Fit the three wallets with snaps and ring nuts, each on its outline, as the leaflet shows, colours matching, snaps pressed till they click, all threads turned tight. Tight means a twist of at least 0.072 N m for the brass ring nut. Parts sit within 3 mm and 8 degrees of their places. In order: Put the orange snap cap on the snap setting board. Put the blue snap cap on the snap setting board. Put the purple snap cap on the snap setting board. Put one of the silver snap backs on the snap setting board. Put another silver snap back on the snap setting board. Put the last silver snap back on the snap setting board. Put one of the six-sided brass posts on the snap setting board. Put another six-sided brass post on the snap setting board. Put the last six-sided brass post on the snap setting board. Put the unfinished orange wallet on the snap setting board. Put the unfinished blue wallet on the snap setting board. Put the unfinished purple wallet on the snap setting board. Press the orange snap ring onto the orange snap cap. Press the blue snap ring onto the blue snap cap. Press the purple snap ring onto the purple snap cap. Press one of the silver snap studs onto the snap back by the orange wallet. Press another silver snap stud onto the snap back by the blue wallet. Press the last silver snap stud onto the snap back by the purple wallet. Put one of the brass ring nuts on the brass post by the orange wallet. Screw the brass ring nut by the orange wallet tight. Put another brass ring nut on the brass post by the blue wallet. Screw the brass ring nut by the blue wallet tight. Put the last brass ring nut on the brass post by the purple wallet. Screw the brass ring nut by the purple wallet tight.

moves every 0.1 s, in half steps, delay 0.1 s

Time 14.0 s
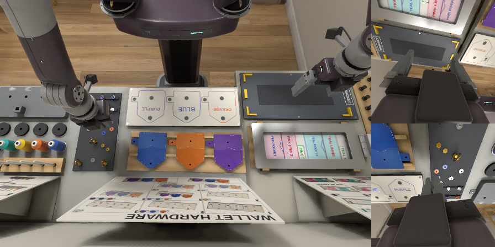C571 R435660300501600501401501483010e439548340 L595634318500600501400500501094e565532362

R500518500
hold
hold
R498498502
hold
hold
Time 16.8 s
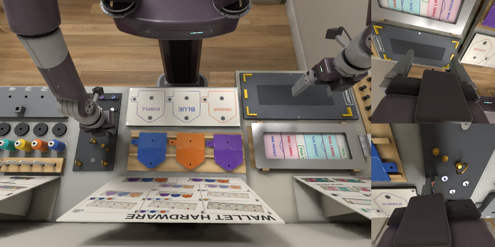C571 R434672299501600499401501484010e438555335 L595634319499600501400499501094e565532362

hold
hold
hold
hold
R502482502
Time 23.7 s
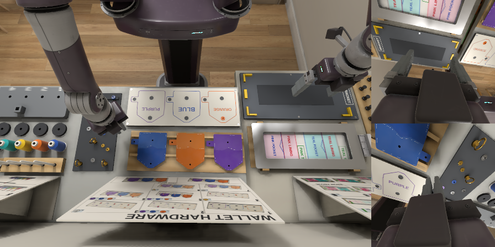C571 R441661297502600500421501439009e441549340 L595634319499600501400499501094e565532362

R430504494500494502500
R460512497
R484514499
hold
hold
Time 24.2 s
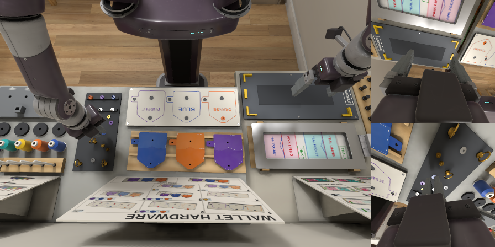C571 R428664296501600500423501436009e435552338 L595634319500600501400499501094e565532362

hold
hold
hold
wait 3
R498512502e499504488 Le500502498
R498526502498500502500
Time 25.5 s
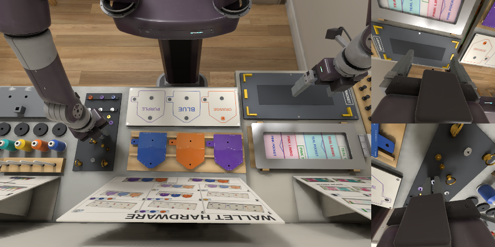C571 R428671296500600499423499436009e434556335 L595634319500600501400500501094e565532362

R500504500
R500502502
hold
hold
R498498502500500500491
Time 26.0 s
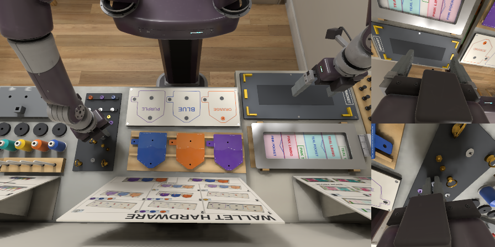C571 R428672296500600499423499436009e434557334 L595634319500600501400499501094e565532362

hold
hold
R500498502
hold
hold
R500482502
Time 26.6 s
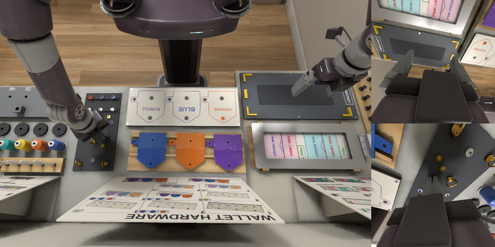C571 R428672296500600499423499436002e434557334 L595634319500600501400499501094e565532362

R506464503
R533452509
R563448513
R587460518
R601478521
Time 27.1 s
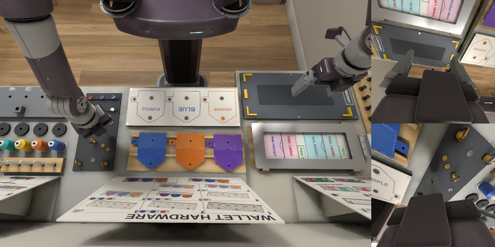C571 R437662297499600499423499436002e442548340 L595634319500600501400500501094e565532362

R608492523
R608498523
R607500521
R609500521
R608498523
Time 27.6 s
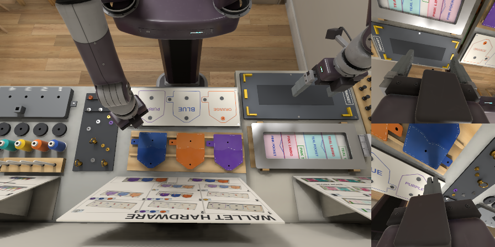C571 R469660303499600499423499436002e460546343 L595634319500600501400500501094e565532362

R608498523
R607500521
R605506521
R595518520
R577528517
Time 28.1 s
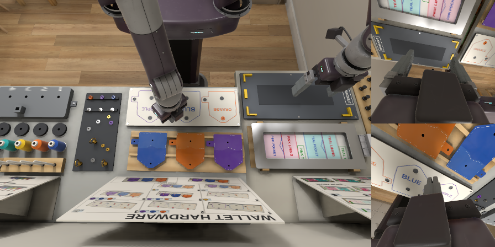C571 R495661308499600499423499436002e476550346 L595634319500600501400500501094e565532362

R545534510
R516532503
R500520502
hold
hold
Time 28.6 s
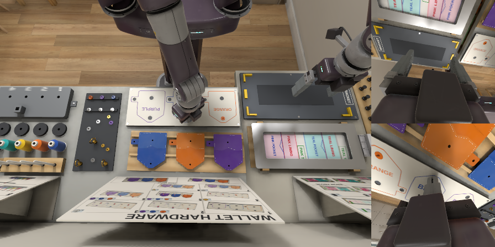C571 R504668310500600500423500436002e481555345 L595634318500600501400499501094e565532362

hold
hold
hold
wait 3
R500502502
R500508502500502500500
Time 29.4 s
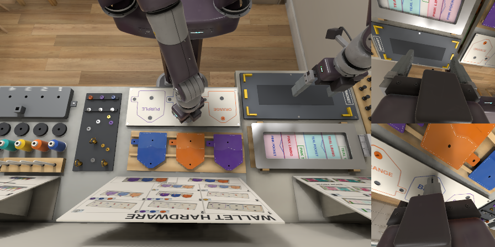C571 R504669310500600500423500436002e481555345 L595634319499600501400499501094e565532362

R498510500
R498508500
R498506502
R498506504
hold
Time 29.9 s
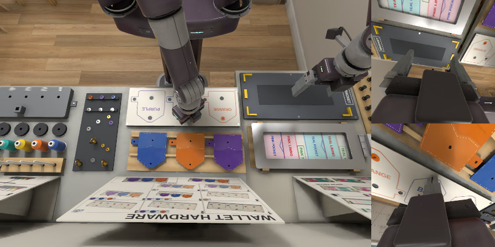C571 R504671310500600499423500437002e482557344 L595634319499600501400499501094e565532362

hold
hold
R498500500500500500510
R498500500500500500507
hold
hold
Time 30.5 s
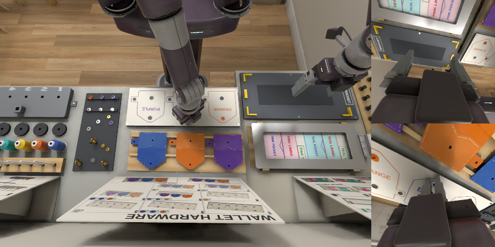C571 R504671310500600500423500437009e482557344 L595634319499600501400499501094e565532362

R498490504
R496472504
R478456502
R444450499
R412460496
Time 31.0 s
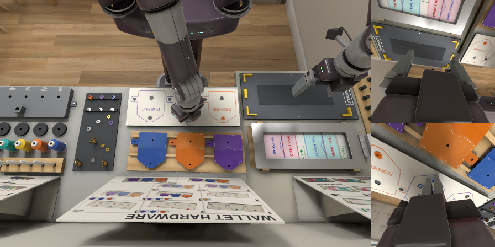C571 R500665310500600500423500437009e477550346 L595634319499600501400499501094e565532362

R394478495
R388492496
R386496496
R386498496
R386498496
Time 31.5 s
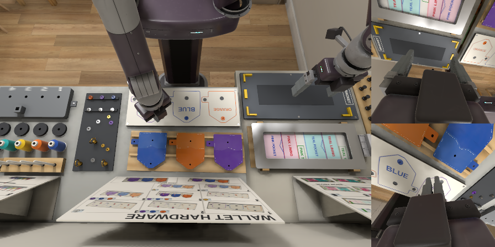C571 R472661308501600500423500437009e459545345 L595634319499600501400499501094e565532362

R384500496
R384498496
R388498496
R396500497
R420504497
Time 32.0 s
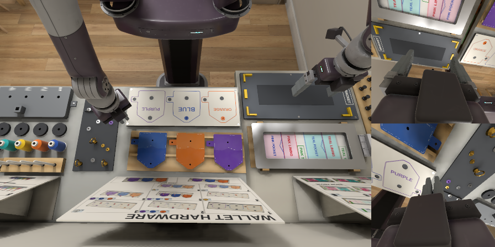C571 R442660307501600500423500437009e442545344 L595634319499600501400499501094e565532362

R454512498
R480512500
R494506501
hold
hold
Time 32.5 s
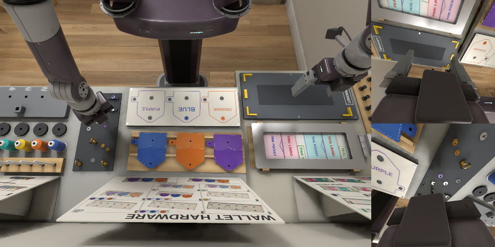C571 R433663306500600500423500437009e438546343 L595634319499600501400499501094e565532362

hold
hold
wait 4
R498490500
R492484497500502500500
R473486486500514500500
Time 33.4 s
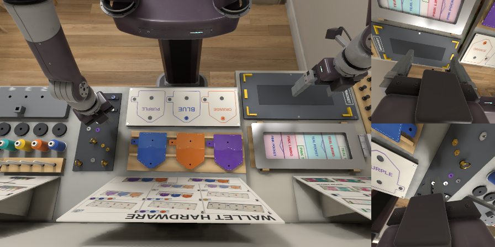C571 R433661306500600500422499437009e438546344 L595634319499600501400499501094e565532362

R452494472500526498500
R446500469500534498500
R452504472498532500500
R471508483498520502500
R490512495
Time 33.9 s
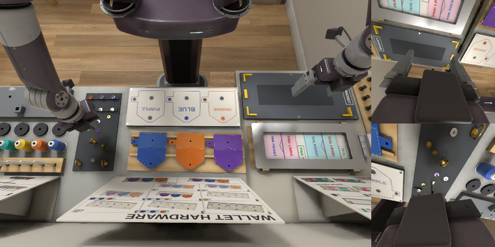C571 R422661299501600500410500457009e431549341 L595634318500600501400500501094e565532362

R500510502
R502504502500500500500
hold
hold
R498512502
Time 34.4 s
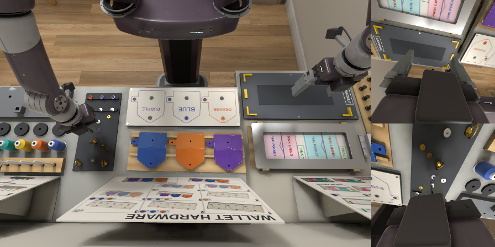C571 R422663298500600499409500458009e431551340 L595634319500600501400499501094e565532362

R498528504
R498532502
R500528502
R500522502
R500514502
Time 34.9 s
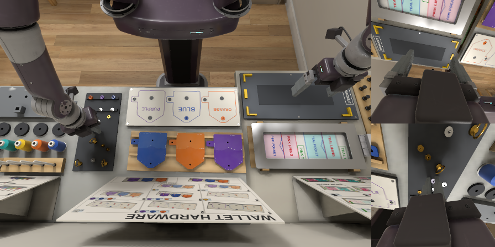C571 R422670299500600500409500458009e430556337 L595634319500600501400500501094e565532362

R500508502
R500504502
hold
hold
R500500502500500500491
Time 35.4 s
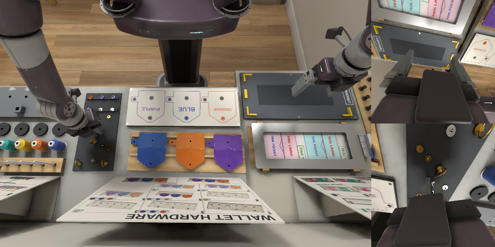C571 R422672298500600499409500458009e430557336 L595634319500600501400500501094e565532362

hold
hold
hold
hold
hold
R500484502
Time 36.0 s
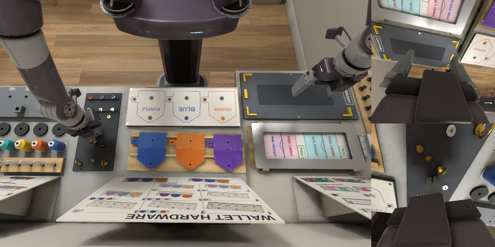C571 R422672298500600500409500458002e430557336 L595634319500600501400500501094e565532362

R504468504
R529456511
R557454515
R580466521
R594482524
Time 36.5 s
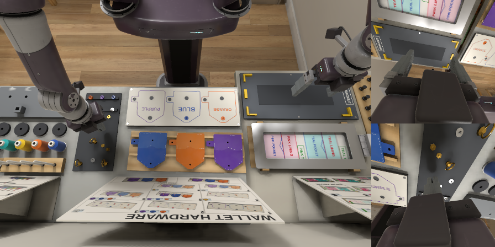C571 R432663301500600499409499458002e438548341 L595634319500600501400500501094e565532362

R600492525
R600498527
R600500527
R598502527
R586510524
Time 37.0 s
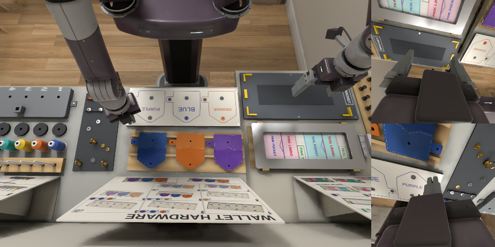C571 R462662308500600499409499459002e454546344 L595634319500600501400500501094e565532362

R569522518
R539528511
R514526505e514516481 Le500502498
R500516502
hold
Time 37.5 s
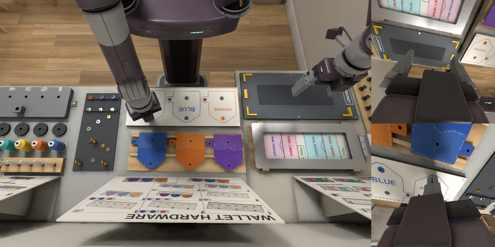C571 R469668310500600500409500458002e461549341 L595634319499600501400499501094e565532362

hold
hold
hold
hold
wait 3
R500504502500500502500
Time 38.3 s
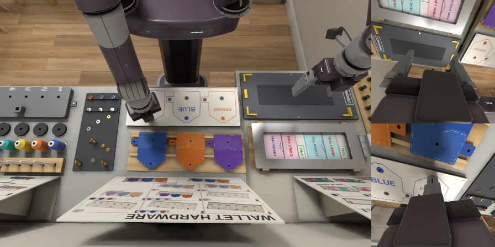C571 R469668310501600500409500458002e461549341 L595634319499600501400499501094e565532362

R500508500
R500510500
R500508500
R498508502
R498506504
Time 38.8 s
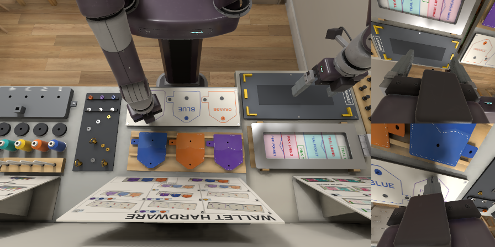C571 R470671309500600500409499458002e462551340 L595634319499600501400499501094e565532362

hold
hold
hold
R498498502
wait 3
R500498502500500500510
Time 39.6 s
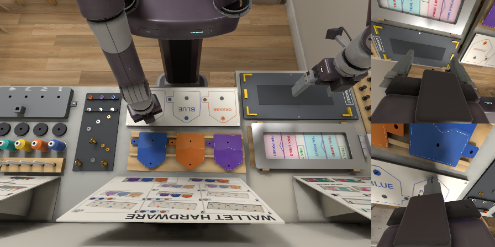C571 R469671310500600500409499458002e462551340 L595634319499600501400499501094e565532362

R500500502500500500507
R498500502
hold
R498492502
R498478502
R490466495
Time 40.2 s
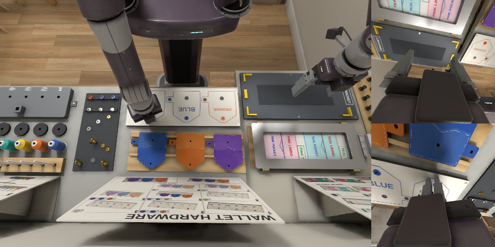C571 R470670310500600500409499458009e461550341 L595634319499600501400499501094e565532362

R470454477
R447456459
R430470446
R421488439
R419496435
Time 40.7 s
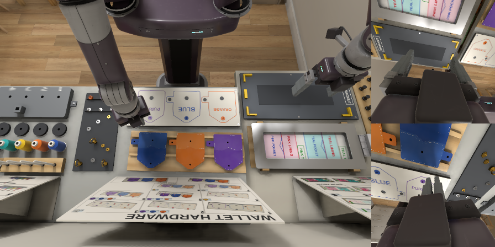C571 R458661300500600500409500458009e451548340 L595634319499600501400499501094e565532362

R419498435
R419498437
R417498437
R417500437
R421500439
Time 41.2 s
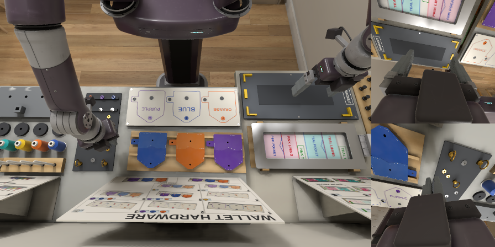C571 R436660282500600500409500458009e439557332 L595634319499600501400499501094e565532362

R429498444
R443502457
R466512477
R487514491
hold
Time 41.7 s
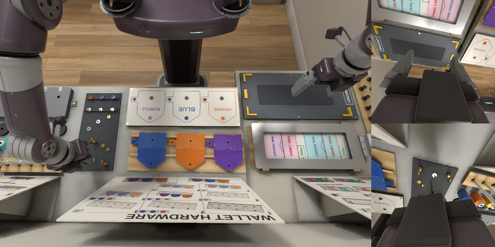C571 R422662271500600500409500458009e432566328 L595634319500600501400500501094e565532362

R500502502
R500500502
hold
hold
hold
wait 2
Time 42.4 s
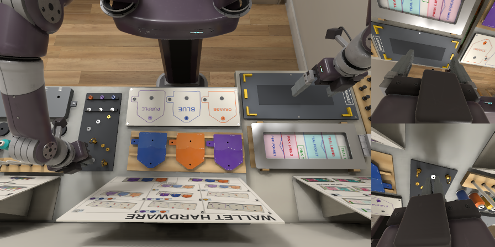C571 R422663271499600500409499458009e432567328 L595634319500600501400499501094e565532362

hold
R500514502
R500530504498500498500
R500534504
R500530502
R500522502
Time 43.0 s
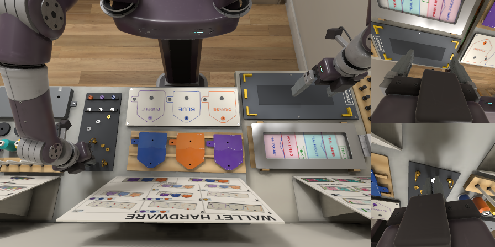C571 R422670271500600499409500458009e432571326 L595634319500600501400500501094e565532362

R500514502
R500508502
R500504502
hold
hold
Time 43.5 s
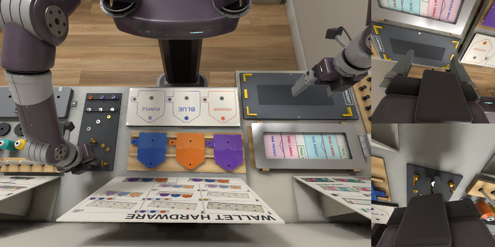C571 R422672271500600499409500458009e432573326 L595634319500600501400499501094e565532362

R500498502500500500491
hold
hold
hold
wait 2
R500484502
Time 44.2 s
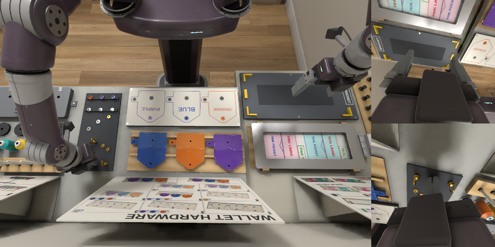C571 R422672271500600499409500458003e432572326 L595634319499600501400499501094e565532362

R504462504
R521442512
R542434524
R567450538
R586472548
